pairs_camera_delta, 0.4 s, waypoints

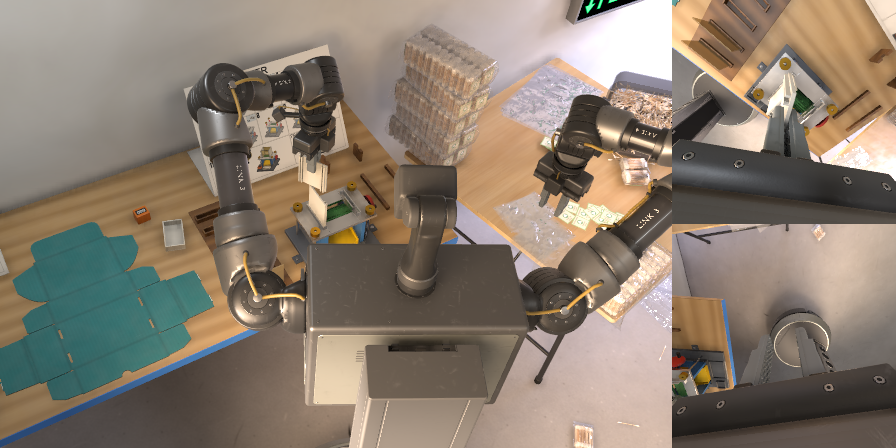R 476 -40 1688, -5 64 77, 73 55 -40, 29. L -53 -135 1767, -5 64 77, 51 -64 57, 3. Base. Camera 1557, 5 -64 -77

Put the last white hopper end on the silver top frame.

R: position x=+1 y=+1 z=+1 rotation rx=+0.0 ry=-0.1 rz=+0.0 | L: position x=+82 y=+15 z=+65 rotation rx=-1.4 ry=+18.4 rz=+21.5 grip=-3 | base forward=+0 left=+0 turn_left=+0.0
